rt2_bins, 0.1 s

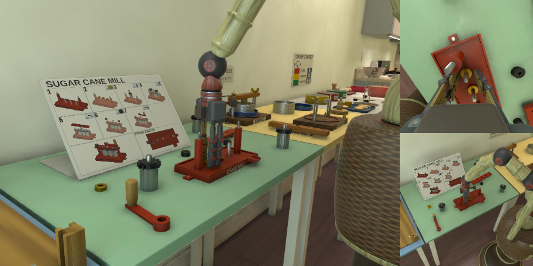R 503 282 43, 0 0 -100, 97 -24 0, 43. Base. Camera -101 991 355, 65 -72 -25, -73 -68 3

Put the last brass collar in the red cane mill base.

0 128 128 128 128 128 128 171 128 128 128
